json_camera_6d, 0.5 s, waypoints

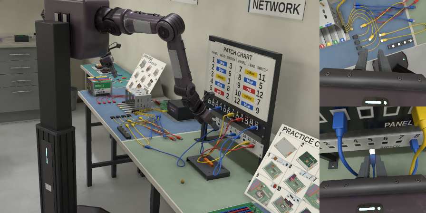R 262 94 1812, 60 61 51, 42 31 -86, 13. L -253 -180 2158, 38 87 31, 4 32 -95, 23. Base. Camera 805, 4 -95 -31
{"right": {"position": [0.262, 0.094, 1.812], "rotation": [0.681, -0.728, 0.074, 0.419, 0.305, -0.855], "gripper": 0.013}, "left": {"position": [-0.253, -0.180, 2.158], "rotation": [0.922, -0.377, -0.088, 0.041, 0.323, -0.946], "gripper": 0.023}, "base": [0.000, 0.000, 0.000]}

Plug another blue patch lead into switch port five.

{"right": {"position": [0.266, 0.094, 1.814], "rotation": [0.681, -0.728, 0.074, 0.419, 0.305, -0.856], "gripper": 0.000}, "left": {"position": [-0.253, -0.180, 2.158], "rotation": [0.922, -0.377, -0.088, 0.041, 0.323, -0.946], "gripper": 0.023}, "base": [0.000, 0.000, 0.000]}
